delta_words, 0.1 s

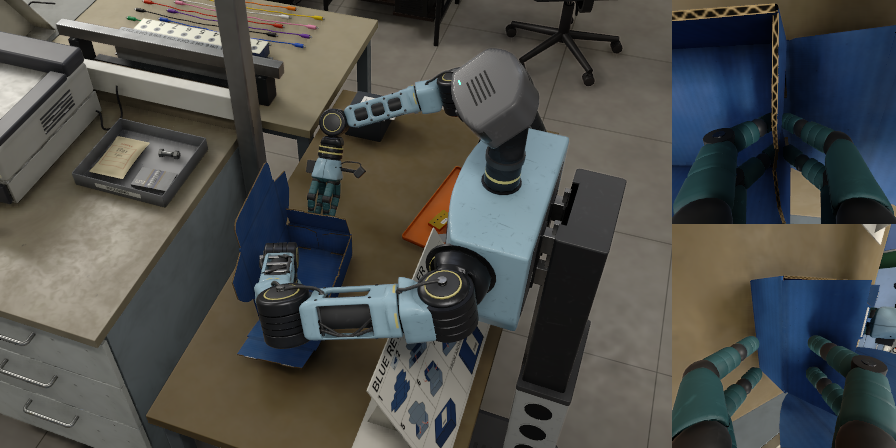R -86 1383 1354, -17 77 -61, -21 -63 -74, 47, tips 18 -32 131, 19 31 131, -19 32 131, -19 -32 131. L -164 1461 1102, -2 100 7, -32 6 -95, 0, tips 18 3 129, 19 -10 129, -19 -9 130, -19 5 127. Base. Camera 1491, -3 72 69, 100 4 0

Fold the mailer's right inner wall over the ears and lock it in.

R left 9 down 14 near 30 tipaway 7 tipright 2 open 2i500501500m500501500r500500500 L down 6 near 1 tipaway 0t501489494i500513495m500511495r500492497 B500500500
